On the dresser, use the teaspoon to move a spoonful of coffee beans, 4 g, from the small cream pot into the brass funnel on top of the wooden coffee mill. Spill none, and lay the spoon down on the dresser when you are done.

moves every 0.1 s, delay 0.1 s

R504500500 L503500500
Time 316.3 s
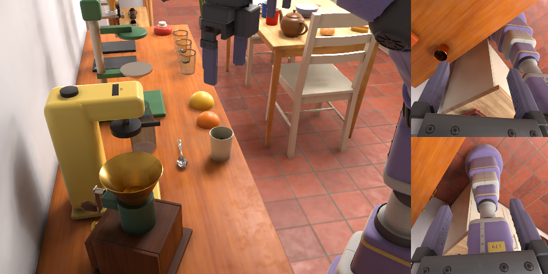C536 R539568457500600500556500583068e593538456 L506564374500600500556500583068e555534351

R503503500e496508501 L503502500
R503510500e495516505 L502508500e493514501
R503517501e495525508 L502516501e491525499
R503523501e495529510 L502522501e492528498
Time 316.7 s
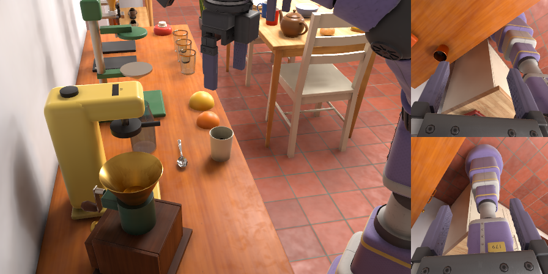C536 R539571457500600500556500583068e593540457 L506567374500600500556500583068e555536350

R503526500e496529511 L502525500e493527498
R504524500e496528508 L502523500e494525499
R504521500e495527505 L503520500e495524501
R504520499e495527503 L503519500e495523502
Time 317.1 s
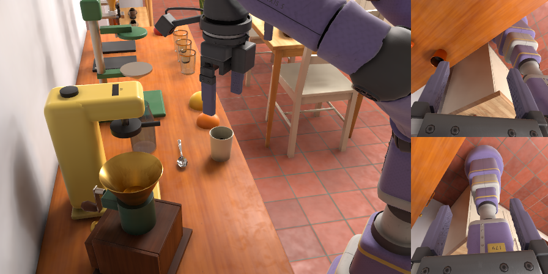C536 R539580457500600500556500583068e592552463 L506577374500600500556500583068e553548348

R503520499e494527503 L503519500e495523502
R503518500e494526502 L503517500e496522502
R504512500e493524498 L503512500e496519505
Re494515497
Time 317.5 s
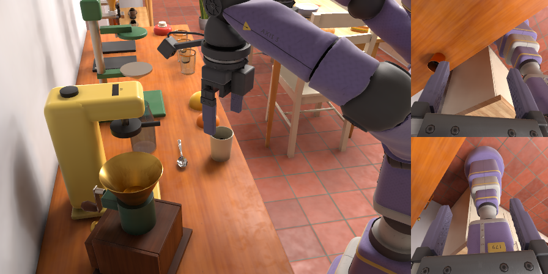C536 R539589457500600500556500583068e591563465 L506585374500600500556500583068e552558347

hold
hold
L502500500
hold
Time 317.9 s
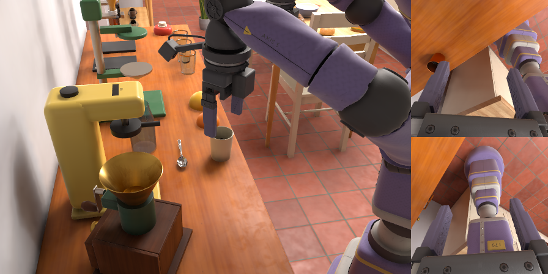C536 R539590457500600500556500583068e590566465 L506586374500600500556500583068e552561347

R505502500500501500473 L502503500500500501500
R516505500500505501500e512497516 L501516501503499505500
R529510500500509501500e525493528 L501531501505498508497
R541515500500512500500e531496533 L500542501507498511500
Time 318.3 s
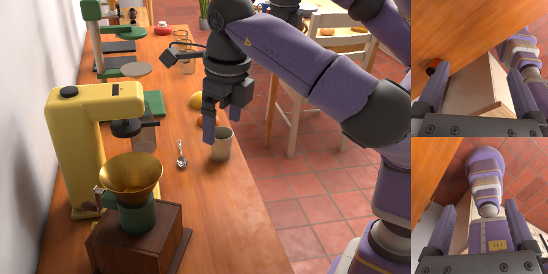C536 R543592457500600500560500580050e593565469 L506592374495600503555500583068e552563344

R548517500499515499500e534500532 L499549502508498512493
R549518500499516499500e535502528 L498552502508497512500
R549519500499516499500e535503524 L498552503508496512497
R548518500499516500500e518502511 L498551505507496512500e492588494
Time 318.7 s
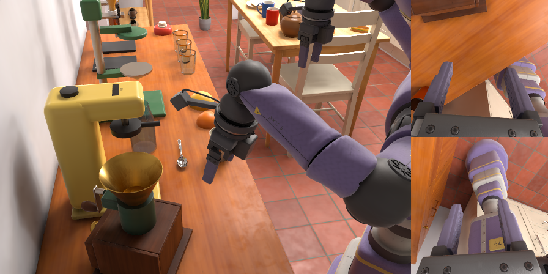C536 R561599457500600500575500567041e609564483 L504611374479597512552500585061e552582330

R546517500499515499500e533506516 L497550506506495511496
R541515501499513500500 L495551503506492511500
R533512501500510500500 L495547506505490510497
R519506500500506499500 L496530516502486505500
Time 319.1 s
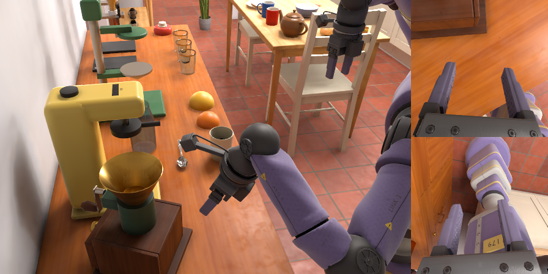C536 R581607458499600500588501547041e625566491 L501636378458589520543500590051e553618330

L498513526500483500497e480492514
L502504532499484496500e472498527
L507500537499487494500e471509541
L511499542499489493496e472508548
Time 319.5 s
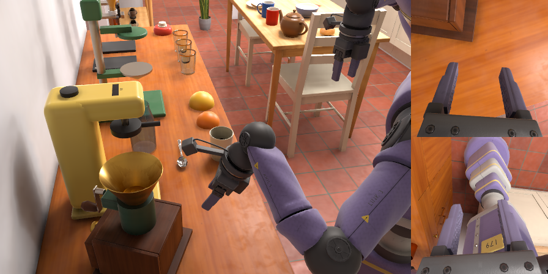C536 R584608458500600500590500544041e628567492 L501642390456589511521499598048e548621337

L514499547500489491500e474502551
L515498550500488490497e477495553
L515498551500488489500e481490553
L515498551501489489496e486486551
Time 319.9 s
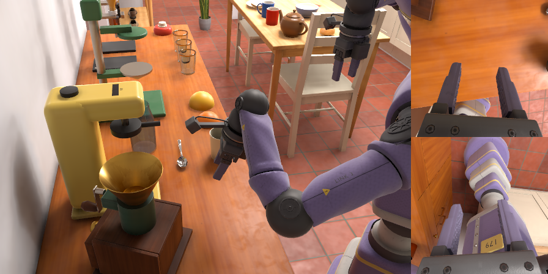C536 R584608458500600500590500544041e628567492 L506642412467594504503497600041e536622359

L516498551502489488500e491483549
L516498551503489487497e496480547
L516498551504489486500e500478546
L515498546504489486497e504478541
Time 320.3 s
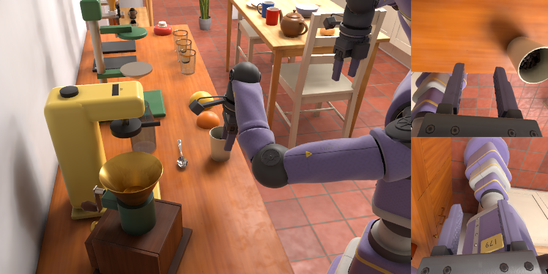C536 R584608458500600500590500544041e628567492 L512641436484599502486496599034e532615381

L512498538504491488500e507482534
L508498524504494492500e506489523
L504499509
hold
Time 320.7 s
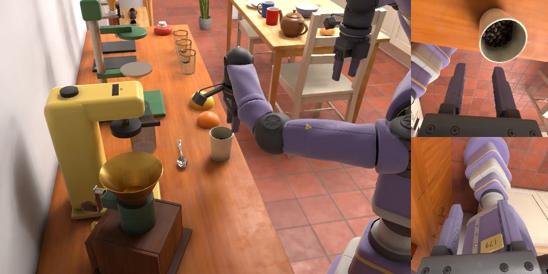C536 R584608458500600500590500544041e628567492 L516640451498600505474494596031e534607396

hold
hold
hold
L501500498
R502499498 L501500497
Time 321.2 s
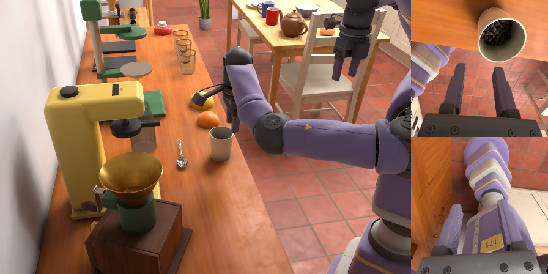C536 R584608458500600500590500544041e628567492 L516640451498600506474494596031e534607396

hold
hold
hold
L495509498500499500500
L489519497
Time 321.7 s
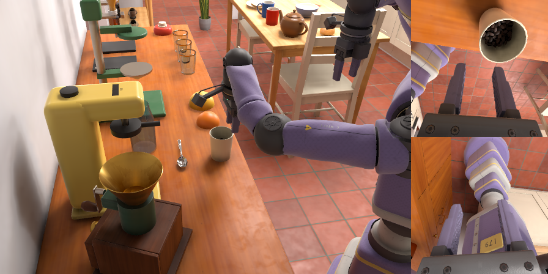C536 R585608458500600500590500544041e628567492 L516640450498600506474494596031e534607396

L490524496
L495525497
L499520498
L501514499
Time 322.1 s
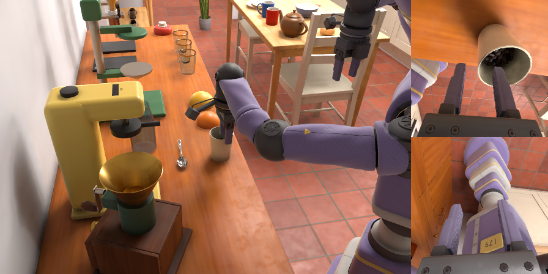C536 R584608458500600500590500544041e628567492 L512649450498600506473494596031e535612395

L502507499501500500500
hold
hold
hold
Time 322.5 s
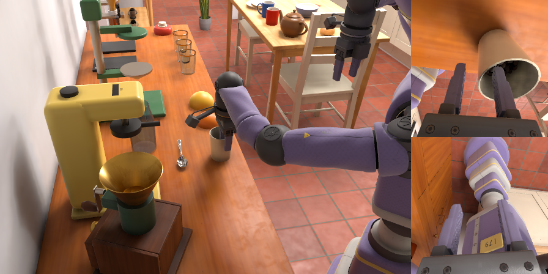C536 R585608458500600500590500544041e628567492 L512655450498600506473493596031e535614395

hold
hold
hold
L502498498
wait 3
L501500499500500500469
hold
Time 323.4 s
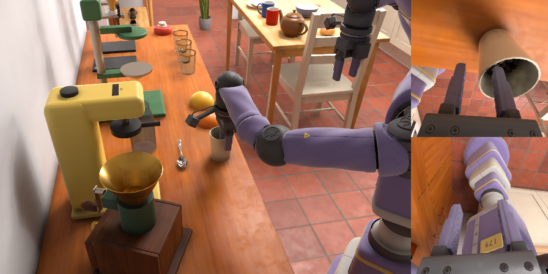C536 R585608458500600500590500544041e628567492 L512654450498600506473493596031e535614395

hold
hold
hold
hold
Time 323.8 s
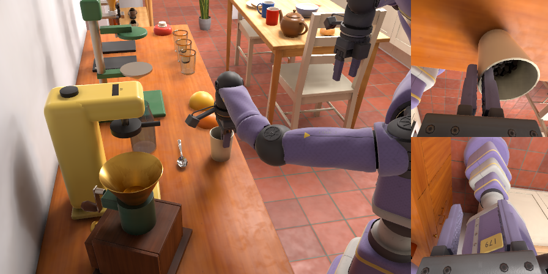C536 R585608458500600500590500544041e628567492 L512654450498600506473493596004e535614395

L502495498
L502488497
L505484492
L510485484
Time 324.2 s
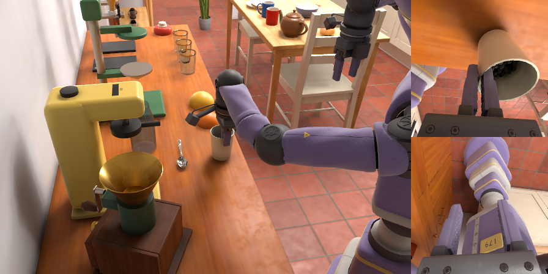C536 R584608458500600500590500544041e628567492 L512653450498600506473494596004e535613395

L512493480
L511505481
L509513486
L505513493
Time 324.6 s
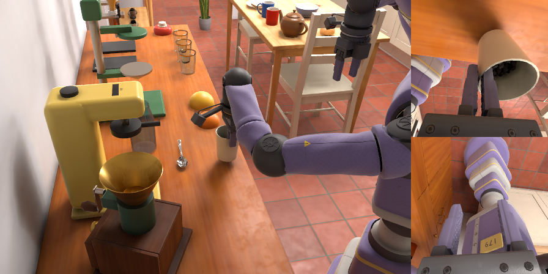C536 R585608458500600500590500544041e628567492 L516650442498600507473493596004e533615386

L502509498500500500523
hold
hold
hold
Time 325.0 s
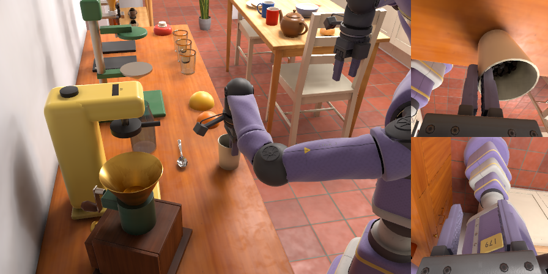C536 R584608458500600500590500544041e628567492 L517654441498600506473494596010e533617385

hold
L501500499
hold
hold
